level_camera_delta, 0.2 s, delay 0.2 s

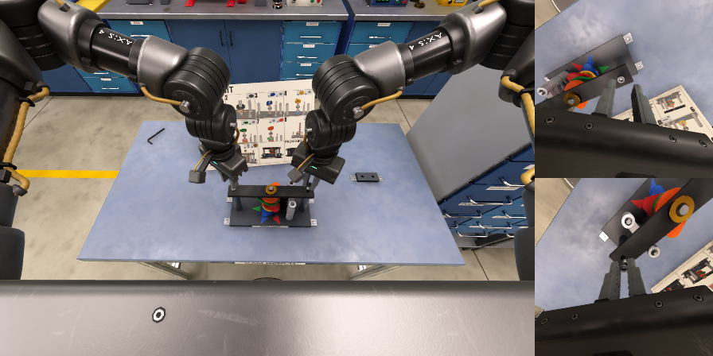R 117 485 293, 0 100 0, -86 0 51, 12. L -102 476 298, 0 100 0, -77 0 63, 25. Base. Head 0 57. Camera 1521, 0 84 54, 100 0 0

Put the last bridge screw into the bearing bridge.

R502514499500500500488 L501500500 B500500500
